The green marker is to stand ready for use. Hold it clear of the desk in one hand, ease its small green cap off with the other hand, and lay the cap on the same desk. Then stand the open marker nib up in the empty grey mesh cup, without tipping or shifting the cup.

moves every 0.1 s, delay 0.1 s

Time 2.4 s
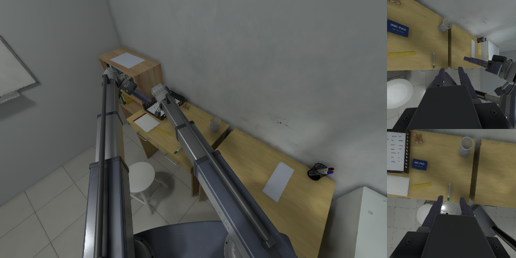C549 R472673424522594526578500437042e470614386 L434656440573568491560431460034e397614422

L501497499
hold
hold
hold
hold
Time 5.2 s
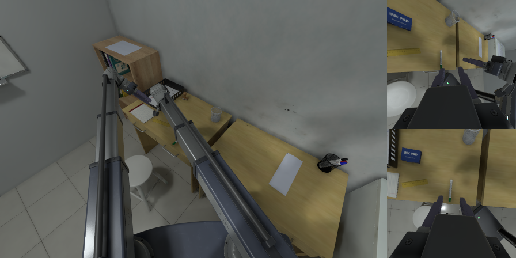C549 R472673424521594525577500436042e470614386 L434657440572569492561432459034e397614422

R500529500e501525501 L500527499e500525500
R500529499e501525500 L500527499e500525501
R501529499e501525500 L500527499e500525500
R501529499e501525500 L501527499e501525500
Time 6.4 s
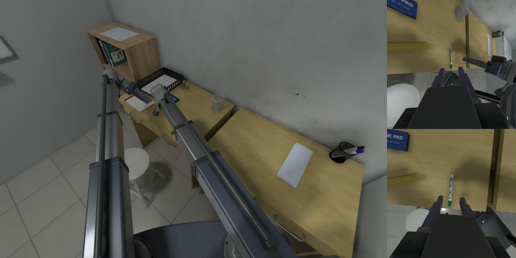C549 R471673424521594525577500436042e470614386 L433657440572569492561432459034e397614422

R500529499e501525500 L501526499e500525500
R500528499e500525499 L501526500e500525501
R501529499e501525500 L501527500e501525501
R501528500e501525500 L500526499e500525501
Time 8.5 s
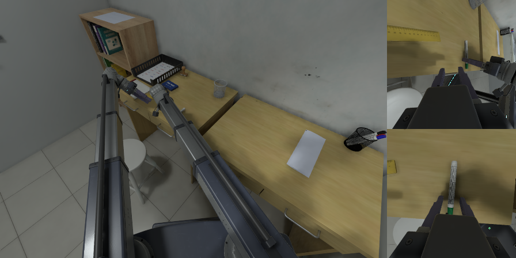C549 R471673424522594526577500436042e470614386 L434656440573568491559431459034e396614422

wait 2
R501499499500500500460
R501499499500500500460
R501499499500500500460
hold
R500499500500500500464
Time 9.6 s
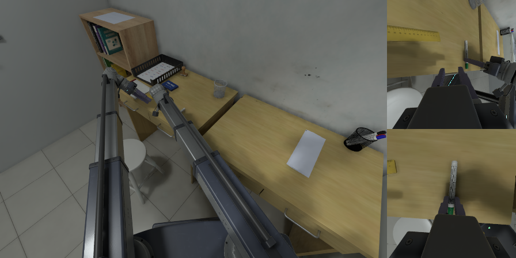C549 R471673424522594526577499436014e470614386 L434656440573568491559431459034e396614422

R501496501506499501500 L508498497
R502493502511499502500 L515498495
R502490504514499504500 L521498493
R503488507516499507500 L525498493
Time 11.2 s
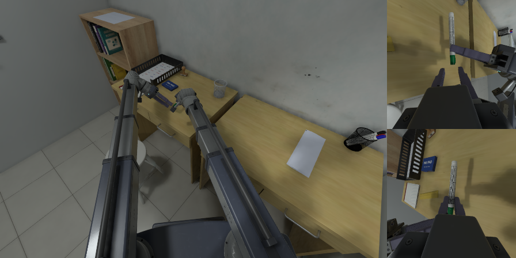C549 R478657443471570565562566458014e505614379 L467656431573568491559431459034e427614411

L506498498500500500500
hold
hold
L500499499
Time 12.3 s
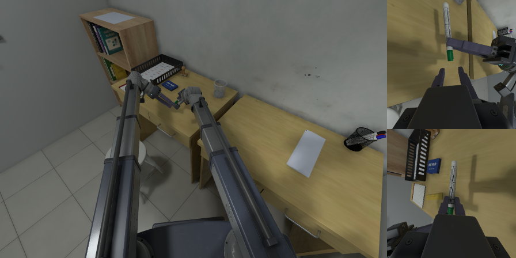C549 R479656445465567565559570459014e507614380 L470656430573567491559430459034e428614412

L514500517501500501500
L512499515
L509499512
L506498508500500500500
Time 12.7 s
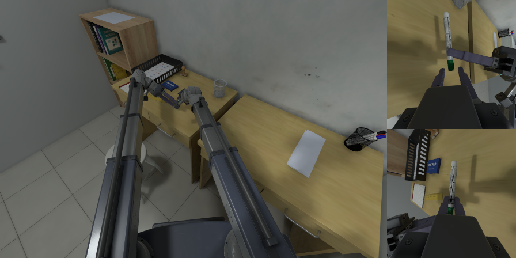C549 R479656445465568565559570459014e507614380 L474656436573568492560431459034e433614417

L504498504
hold
hold
L500499499500500500466
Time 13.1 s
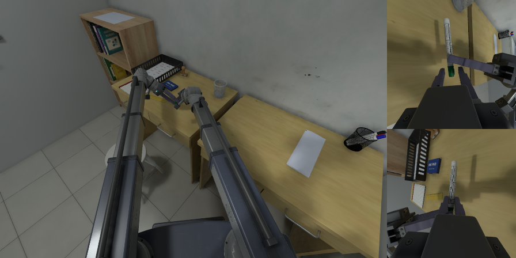C549 R479656445465568565559570459014e507614380 L476656438573568491559431459034e433614419

hold
hold
hold
hold
hold
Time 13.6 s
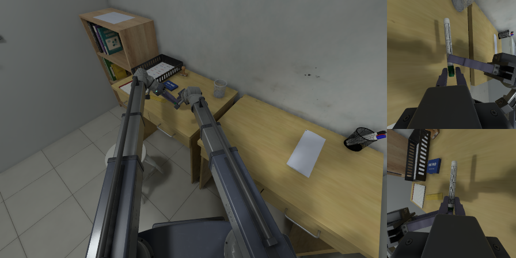C549 R479656445465567565559570459014e507614380 L475656438573568491560431459016e433614418

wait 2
L500498499
L498498497
L497498495
L496498493
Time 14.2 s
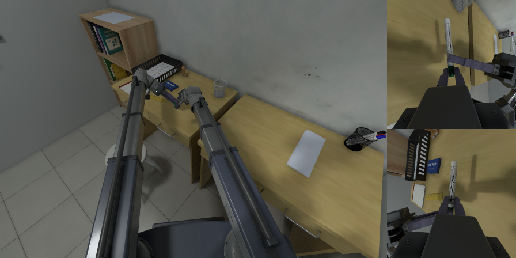C549 R478656445465567565559570459014e507614380 L475656438573568491560431459015e433614418

L494498490
L491498487
L489498483
L490498485
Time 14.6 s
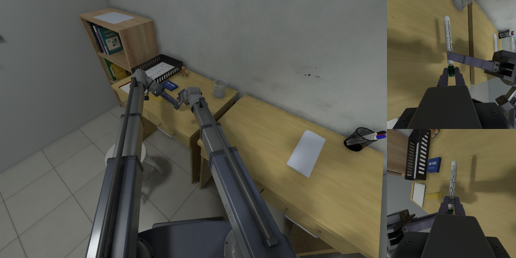C549 R479656445465568565559570459014e507614380 L473656434573568491559431459015e431614414

L491499486
L491499487
L494499490
L497499494
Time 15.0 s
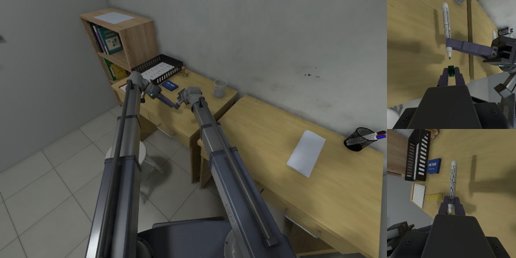C549 R479656445465568565559570459014e507614380 L469656429573568491559431459015e428614410

hold
hold
hold
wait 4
R505494502501501504500 L509503496505497502500
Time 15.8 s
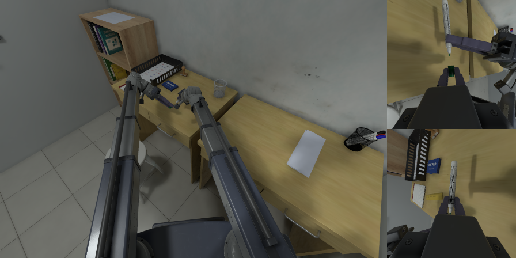C549 R479656445465568565559570459014e507614380 L469656429573568491559431459015e428614409

R512489506502503509500 L518507493510495505500
R520483509502504515500 L526510490514494508500
R523480511502504518500 L528512490516493510500
R526478513501505520500 L527513490515493512500
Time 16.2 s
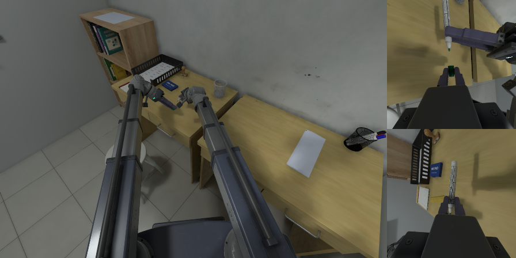C549 R484652448459561568548577459014e516614381 L476660426568573505566441454015e439614396

R526477513501505520500 L526513490514493514500
R526478513499504521500 L524513492512494515500
R526478513498504521500 L522512492511494516500
R527479513497504521500 L520512493508494518500
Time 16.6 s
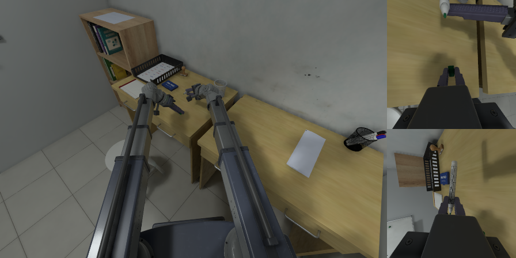C549 R493644453448549570523587456014e530614385 L486665423552582524579463452015e456614381

R527479512497504520500 L518512493506495519500
R526480512496503520500 L514511495504496518500
R526481512495503520500 L511510496502496516500
R526482512494503520500 L507508497499497514500
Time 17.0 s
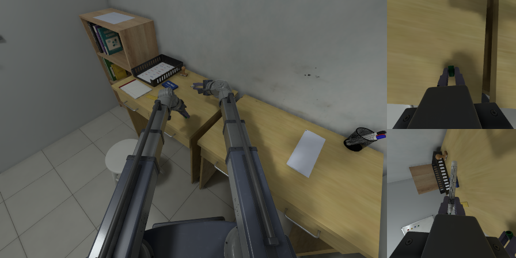C549 R504637458440537571497587451014e543614389 L492670421530589533588487455015e472614375

R526483512493503520500 L505506497498498511500
R527483511492503519500 L503504498498498508500
R527484511492503519500 L501502499498499506517
R526485511491503519500 L500501499
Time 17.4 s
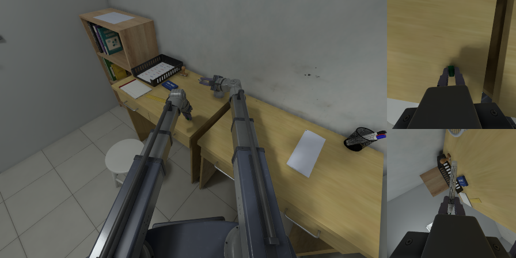C549 R514631463434528570473578444014e554614394 L494672420516593532591499458015e480614375

R526486511490503519500
R527487511490502519500 L500499499
R527487510490502518500
R527488511489502518500
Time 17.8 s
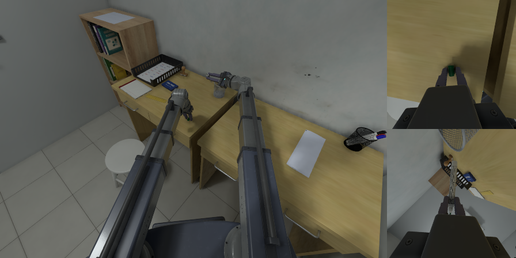C549 R525626467431520569453560436014e565614400 L494673420514594531591500458030e480614376

R526489510489503517500 L500498500
R527490511488503517500 L499495499504500498500
R527491510488503517500 L499491499509500496500
R527492510487503517500 L498486496514500494500
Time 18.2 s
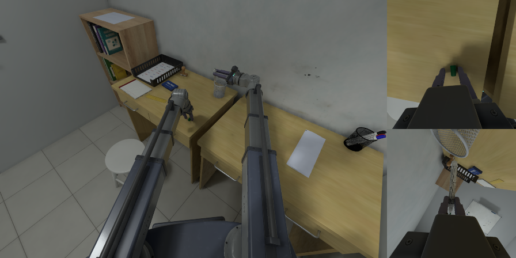C549 R535623471429515569439537430014e575614404 L494672420516593534591500458032e479614373

R526493509488503516500 L498481494516500493500
R524494508488503514500 L496477490517500492500
R521496507490502512500 L494475487518500492500
R516497506491502510500 L492474485517500492500
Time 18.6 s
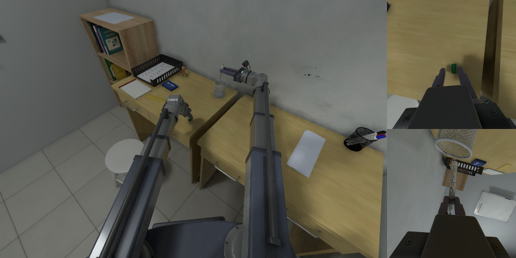C549 R545621475429511570431512428014e583614408 L493665417524582552591500458032e473614358

R513497504493502508500 L492474484516500493500
R507498502 L493476485514500494500
L494479486511500495500
L496486491507500496500
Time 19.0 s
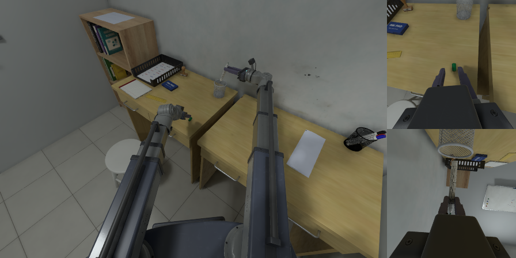C549 R549621477429511570430500429014e586614409 L490656412530568567591501458032e467614343

L498494496
hold
hold
hold
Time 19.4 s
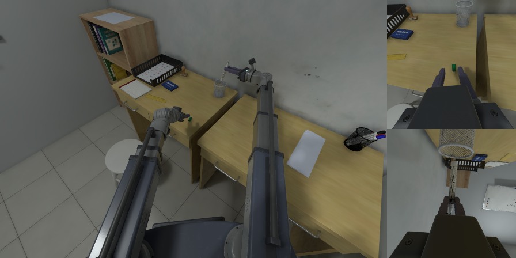C549 R549621477430511570430500429014e586614409 L489654410532564570591500458032e466614341

hold
hold
R499499500
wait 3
R498506501497500498500
R496516503494499495500
R494526505491499491500
R493532506489500489500
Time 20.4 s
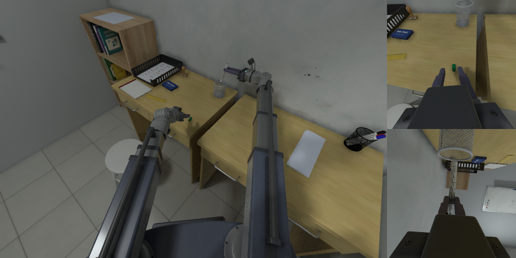C549 R548625478430517569430500429014e585614411 L489654410532564570591500458032e466614342

R492535507488500487500
R492536507488500487500
R492533507488500488500
R492529506489500489500
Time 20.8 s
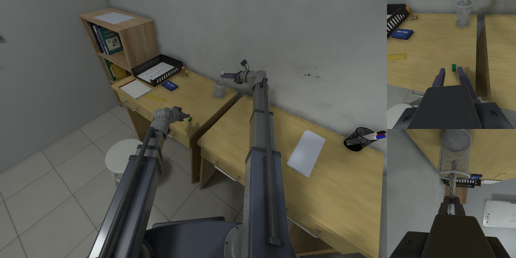C549 R545638481434538565430500429014e580614417 L489654410532564570591500458032e466614342

R493524506491500491500
R494519505493500492500
R495513504495500494500
R497509502496500496500
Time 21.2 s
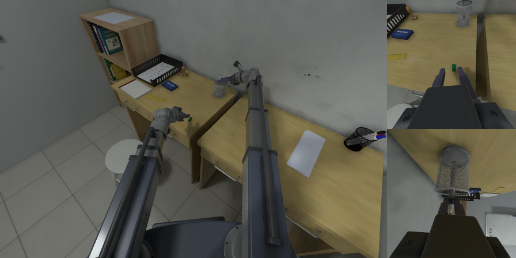C549 R543647483439553559430500429014e575614422 L489654410532564570591500458032e467614341

hold
R499501500
hold
hold
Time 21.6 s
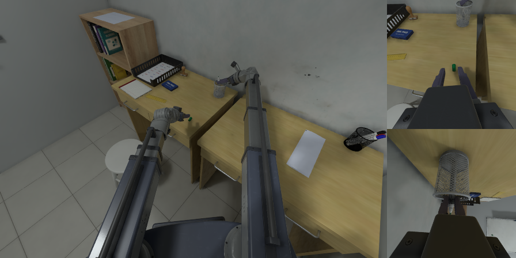C549 R542649484441556558430499429014e574614423 L489654410532564570591500458032e467614341

R500499500500500500512
hold
hold
R499498499
hold
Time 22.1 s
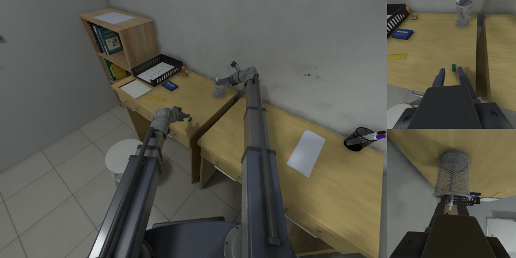C549 R542649484441556558430499429026e574614423 L489654410532564570591500458032e467614341

hold
R501496498501500501500
R504491496503500503500
R509484492506500505500
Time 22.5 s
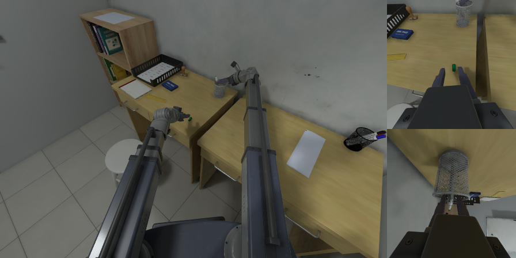C549 R543648483440554558430499429026e575614422 L489654410532564570591500458032e467614341

R514477486508500508500
R520471479510500510500
R525467473511500512500
R529467471511500511500
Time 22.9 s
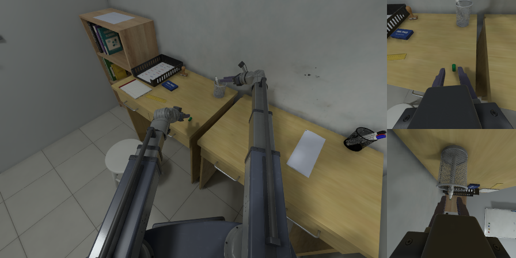C549 R550638476434539564430499429026e584614412 L489654410532564570591500458032e467614341

R529472471509500509500
R527478473507500507500
R523484476505500505500
R517489483503500503500
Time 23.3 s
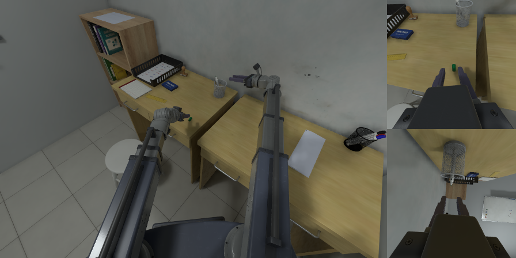C549 R561630466431526568430500429026e595614400 L489654410532564570591500458032e466614342

R508494491
hold
hold
hold
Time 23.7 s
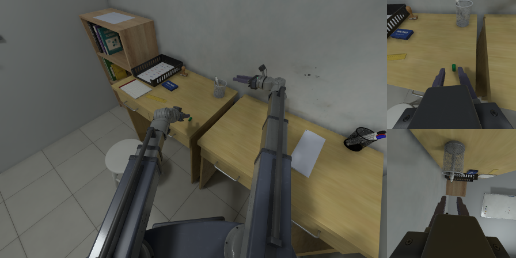C549 R563629464431524568430499429026e597614398 L489654410532564570591500458032e466614342

hold
hold
hold
hold
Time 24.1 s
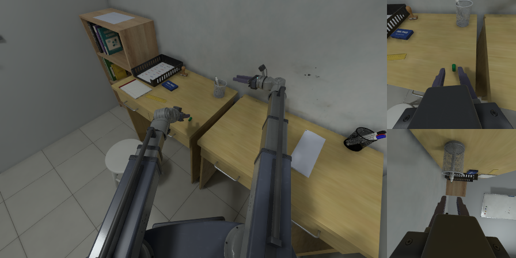C549 R563629464431524568430499429026e597614398 L489654410532564570591500458032e466614342

hold
hold
hold
hold
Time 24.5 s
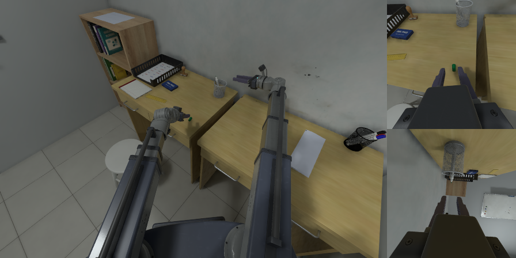C549 R563629464431524568430499429026e597614398 L489654410532564570591500458032e466614342

done
